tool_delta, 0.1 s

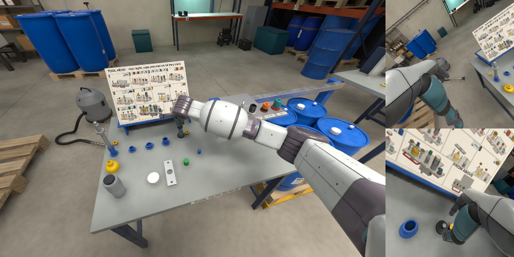R -71 581 608, 0 100 -1, -11 1 99, 30, tips 21 23 153, 22 92 155, 9 55 93. L -648 213 267, 0 100 1, 25 1 -97, 119, tips 21 14 152, 30 -130 154, 6 -130 154. Base. Head -14 44. Camera 646, 0 69 72, 100 0 0

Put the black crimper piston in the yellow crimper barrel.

R499500509500500500497t500503500i500497500m500499500 L500500500t500500500 B500500500
